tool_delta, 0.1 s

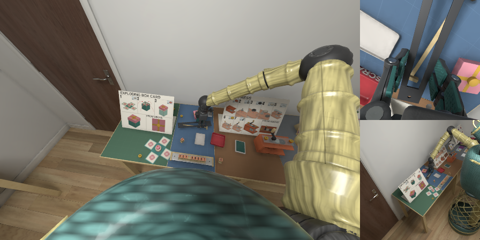R 158 752 570, 0 100 5, -8 -5 100, 48. Base. Camera 820, 0 78 62, 100 0 0

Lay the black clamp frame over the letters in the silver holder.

R513480477492500462493 B500500500
